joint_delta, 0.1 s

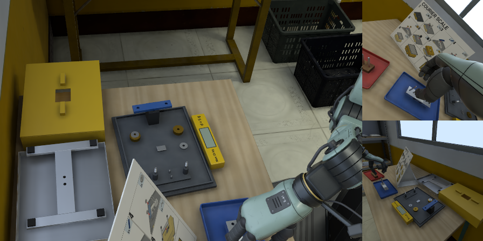R joints -73 14 112 -27 -98 38, 311 482 134, 0 0 -100, 91 41 0, 38, tips 19 28 148, 31 85 150, 8 85 150, -13 48 80. Torso joints 668. Base. Camera 444 925 951, 8 -67 -74, -98 -20 8

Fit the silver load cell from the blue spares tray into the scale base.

R546456549516505468501t500500500i500500500m501500500r500500500 B500500500
